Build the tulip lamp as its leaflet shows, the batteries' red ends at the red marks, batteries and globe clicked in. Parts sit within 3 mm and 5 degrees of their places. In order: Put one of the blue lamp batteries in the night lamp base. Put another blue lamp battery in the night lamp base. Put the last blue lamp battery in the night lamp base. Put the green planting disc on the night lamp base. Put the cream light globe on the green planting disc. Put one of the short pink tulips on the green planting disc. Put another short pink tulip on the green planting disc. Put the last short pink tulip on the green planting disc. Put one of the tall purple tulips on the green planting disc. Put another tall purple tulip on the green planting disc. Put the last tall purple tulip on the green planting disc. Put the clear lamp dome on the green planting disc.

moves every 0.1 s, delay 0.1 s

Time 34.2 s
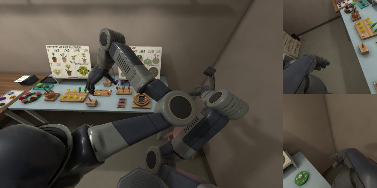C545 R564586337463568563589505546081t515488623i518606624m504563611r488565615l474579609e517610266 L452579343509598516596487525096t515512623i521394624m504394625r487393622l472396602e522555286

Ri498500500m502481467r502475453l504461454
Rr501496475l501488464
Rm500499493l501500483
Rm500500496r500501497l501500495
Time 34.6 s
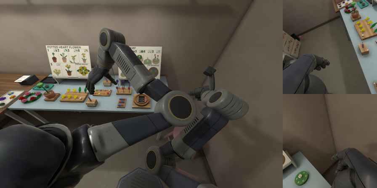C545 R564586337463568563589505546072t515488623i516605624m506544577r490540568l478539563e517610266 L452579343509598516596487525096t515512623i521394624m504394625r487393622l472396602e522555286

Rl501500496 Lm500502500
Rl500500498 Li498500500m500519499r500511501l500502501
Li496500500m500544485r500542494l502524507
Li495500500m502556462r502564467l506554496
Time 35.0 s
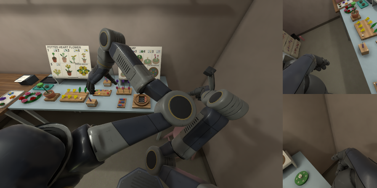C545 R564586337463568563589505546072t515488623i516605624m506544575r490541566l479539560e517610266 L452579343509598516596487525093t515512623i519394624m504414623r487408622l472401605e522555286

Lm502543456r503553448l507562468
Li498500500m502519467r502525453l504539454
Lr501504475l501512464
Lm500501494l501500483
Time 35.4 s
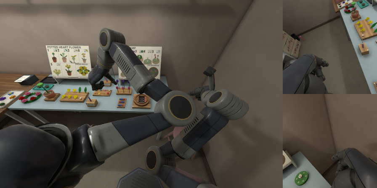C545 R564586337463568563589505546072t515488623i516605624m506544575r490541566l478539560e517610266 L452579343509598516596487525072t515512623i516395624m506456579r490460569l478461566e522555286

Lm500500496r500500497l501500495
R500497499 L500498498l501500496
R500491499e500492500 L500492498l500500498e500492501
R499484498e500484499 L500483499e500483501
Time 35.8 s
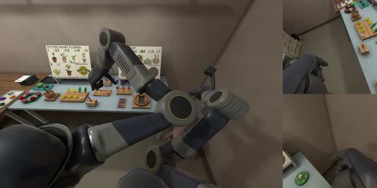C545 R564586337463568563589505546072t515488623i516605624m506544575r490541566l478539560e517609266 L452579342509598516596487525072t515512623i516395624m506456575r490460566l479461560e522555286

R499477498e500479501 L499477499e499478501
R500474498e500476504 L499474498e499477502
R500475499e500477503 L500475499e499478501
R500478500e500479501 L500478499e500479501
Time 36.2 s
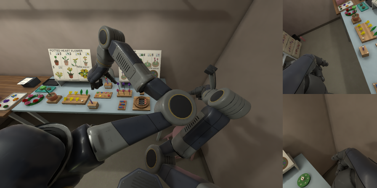C545 R564585337463568563589505546072t515488623i516605624m506544575r490541566l478539560e517609267 L452577343509598516596487525072t515512623i516395624m506456575r490460566l478461560e522554287

R500480499e500480500 L500480499e500480501
R500480499e500481499 L500481499e500481501
R500480499e501480499 L500480498e500481501
R500482498e501482497 L500482498e500481500
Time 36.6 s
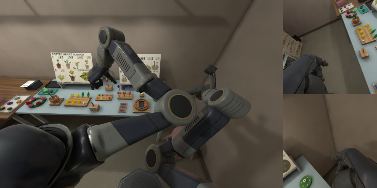C545 R564585337463568563589505546072t515488623i516605624m506544575r490541566l478539560e517609267 L452578343509598516596487525072t515512623i516395624m506456575r490460566l478461560e521554287

R500488498e501487496 L500488499e500486500
hold
hold
hold
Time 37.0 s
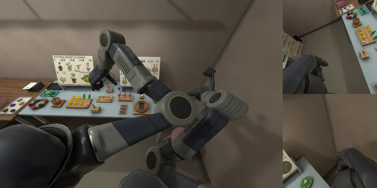C545 R564587337463568563589505546072t515488623i516605624m506544575r490541566l478539560e517610266 L452580343509598516596487525072t515512623i516395624m506456575r490460566l478461560e522555286

hold
hold
hold
L499499498
L497498499501500501500
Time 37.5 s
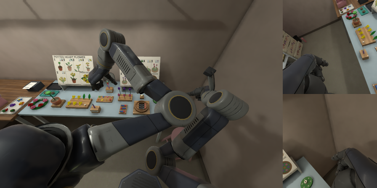C545 R564587337463568563589505546072t515488623i516605624m506544575r490541566l478539560e517610266 L452579343509598516596487525072t515512623i516395624m506456575r490460566l478461560e522555286

L495497500501499503500
L493496501502499504500e498512506
L491494501502499506500e498515506
L490493501502499507500e498513506
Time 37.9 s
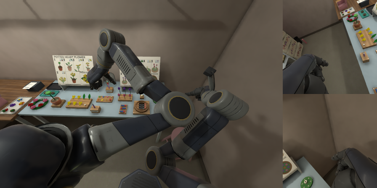C545 R564587337463568563589505546072t515488623i516605624m506544575r490541566l478539560e517610266 L449578343504598518596491525072t515512623i516395624m506456575r490460566l478461560e521559288

L489492502503499508500e496515507
L487491502503499509500e496520507
L486490501503499510500e493522510
L486488502503499511500e493524509
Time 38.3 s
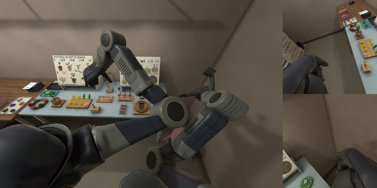C545 R564587337463568563589505546072t515488623i516605624m506544575r490541566l478539560e517611265 L443575345491597522596503527072t515512623i516395624m506456575r490460566l478461560e519568291

L487487503503499513500e491526509
L487486503503500514500e489528509
L488485503503500515500e487531509
L489484502502500517500e485532508
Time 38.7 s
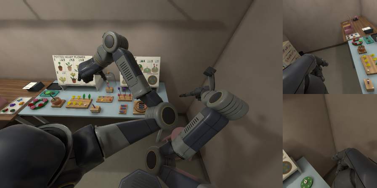C545 R564587337463568563589505546072t515488623i516605624m506544575r490541566l478539560e517610266 L437568347472592526594521528072t515512623i516395624m506456575r490460566l478461560e515579295

L491484503502501518500e483534506
L494484504501502519500e480535505
L497486505500503519500e477536504
L500487505499503520500e475536502
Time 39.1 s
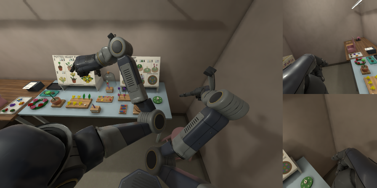C545 R564586337463568563589505546072t515488623i516605624m506544575r490541566l478539560e517610266 L433561349448580529585545527072t515512623i516395624m506456575r490460566l478461560e506594297

L503489506498504521500e473536499
L506492508498505521500e470536496
L508495509497506522500e467536494
L510498512498507523500e464535491
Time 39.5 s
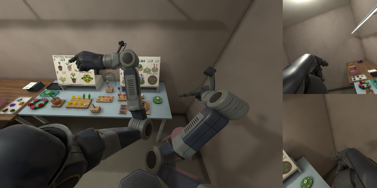C545 R564587337463568563589505546072t515488623i516605624m506544575r490541566l478539560e517610266 L434556353427561531568571520072t515512623i516395624m506456575r490460566l478461560e493610296

L511501516500509523500e461533489
L512503521504512524500e458531487
L511505528509516523500e455528485
L509508533513522519500e456523484
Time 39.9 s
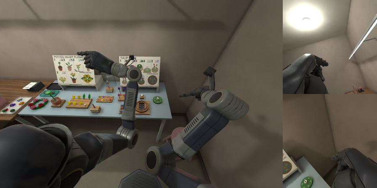C545 R564586337463568563589505546072t515488623i516605624m506544575r490541566l478539560e517610266 L438556362416530545540590515072t515512623i516395624m506456575r490460566l478461560e475624291

L507512533515525513500e461518484
L506515531515527506500e467513484
L505519528513529502500e471510483
L506525525510530498500e475509482
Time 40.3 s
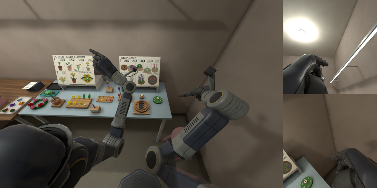C545 R564586337463568563589505546072t515488623i516605624m506544575r490541566l478539560e517610266 L443561378437504577532592521072t515512623i516395624m506456575r490460566l478461560e459631283

L506531522507530493500e478508481
L506537519504530489500e482507479
L506543515502530485500e485506477
L507546510500529481500e488505476
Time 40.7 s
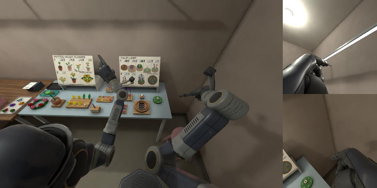C545 R564586337463568563589505546072t515488623i516605624m506544575r490541566l478539560e517610266 L447576389478502597551585510072t515512623i516395624m506456575r490460566l478461560e451634274

L507549505498528477500e492504475
L508551501496527474500e495504475
L509551497495525470500e499503475
L510550493493523467500e502502476
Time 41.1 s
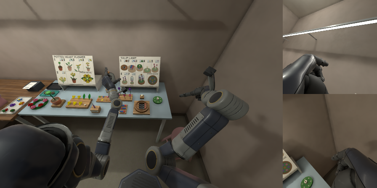C545 R564586337463568563589505546072t515488623i516605624m506544575r490541566l478539560e517610266 L452599392521506598577561480072t515512623i516395624m506456575r490460566l478461560e449635262

L513548490492522466500e505501477
L517543489491521467500e506501481
L522533491490522477500e504500488
L523518495491522495500
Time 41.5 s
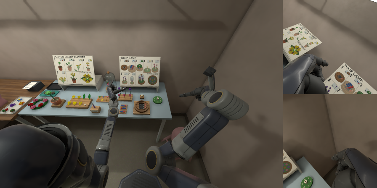C545 R564586337463568563589505546072t515488623i516605624m506544575r490541566l478539560e517610266 L460619388554499584583515447072t515512623i516395624m506456575r490460566l478461560e451636254

L521508498494521515500
R500500499 L517501499499521532500
L510500499503520544500
L503501498506518548500
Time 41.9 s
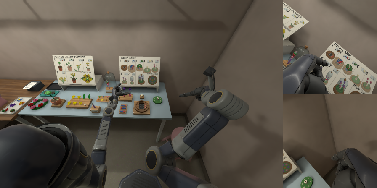C545 R564587338463568563589505546072t515488623i516605624m506544575r490541566l478539560e517610266 L469623387573525563556532423072t515512623i516395624m506456575r490460566l478461560e445635259

L497502497507517547500
L492503496507515545500
L487504496507514542500
L485505495507514540500
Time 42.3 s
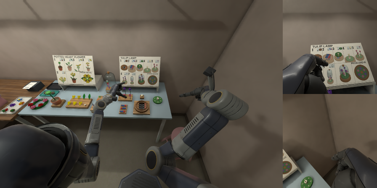C545 R564587337463568563589505546072t515488623i516605624m506544575r490541566l478539560e517610266 L466627385554566552501562421072t515512623i516395624m506456575r490460566l478461560e436633266

L482504495506513538500
L480503495505512535500
L479502495505512533500
L479502495504512530500
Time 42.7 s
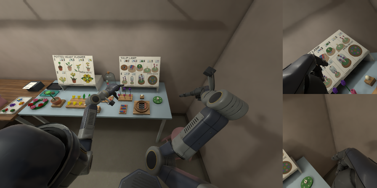C545 R564587337463568563589505546072t515488623i516605624m506544575r490541566l478539560e517610266 L456629384521583552452555432072t515512623i516395624m506456575r490460566l478461560e427630270

L478501495503511528500
L478501495502510525500e486492508
L480499495501509523500e489493507
L482498495501508521500e489493506
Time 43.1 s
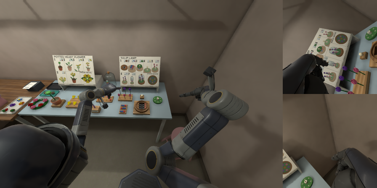C545 R564587337463568563589505546072t515488623i516605624m506544575r490541566l478539560e517610266 L445631382495584555423532445072t515512623i516395624m506456575r490460566l478461560e421626273

L483498495500508518500e490494505
L485498495500507515500
L487498495500505513500
L490498496500504510500
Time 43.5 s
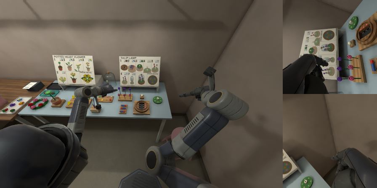C545 R565587337463568563589505546072t515488623i516605624m506544575r490541566l478539560e517610266 L437630381480580557412510454072t515512623i516395624m506456575r490460566l478461560e417624274

L492497497500504508500
L494498497500503506500
L497499498500501503500
hold
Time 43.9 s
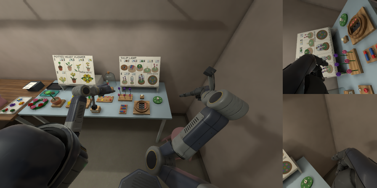C545 R565586337463568563589505546072t515488623i516605624m506544575r490541566l478539560e517610266 L433629380474577558409500459072t515512623i516395624m506456575r490460566l478461560e415623275

hold
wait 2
L501498498
L502498497
hold
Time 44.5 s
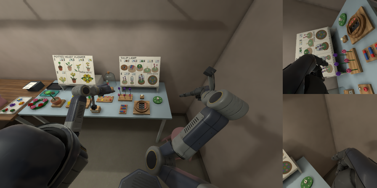C545 R565586337463568563589505546072t515488623i516605624m506544575r490541566l478539560e517610266 L433629380474577558409500459072t515512623i516395624m506456575r490460566l478461560e415623274

L501499498
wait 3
R501499500500499499500
R501500502499499497500e506503501
R500501504497498494500e510505502
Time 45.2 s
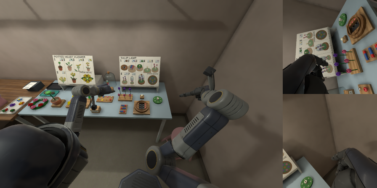C545 R565587338464570562588504547072t515488623i516605624m506544575r490541566l478539560e518611266 L433629380474577558409500459072t515512623i516395624m506456575r490460566l478461560e415623274

R501503506496497491500e514506503
R501505509494496489500e518508503
R501508510493495487500e522509503
R502512510491495485500e525511502
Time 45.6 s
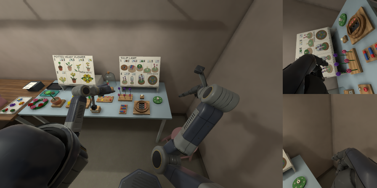C545 R565590342473580553585494552072t515488623i516605624m506544575r490541566l478539560e526614267 L433629380474577558409500459072t515512623i516395624m506456575r490460566l478461560e415623274

R503517509489495483500e527511501
R505523508486495482500e529511499
R506530506484495482500e530512497
R508536503483495481500e531512495
